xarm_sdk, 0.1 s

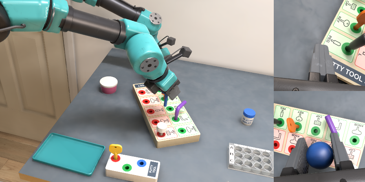R 873 -28 134, 45 35 -82, 62 -79 -1, 38. L 888 169 52, 48 -66 -57, -81 -59 0, 0. Camera 763 -773 673, 1 80 -59, 100 1 4
right.set_servo_cartesian([872.6, -27.9, 134.3, -179.6, -34.6, 37.8])
right.set_gripper_position(344)
left.set_servo_cartesian([887.8, 168.8, 52.4, -179.6, -54.9, -54.5])
left.set_gripper_position(0)

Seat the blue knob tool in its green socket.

right.set_servo_cartesian([903.5, -66.5, 131.1, -179.8, -34.9, 36.4])
right.set_gripper_position(254)
left.set_servo_cartesian([887.3, 167.8, 47.4, -180.1, -54.6, -54.1])
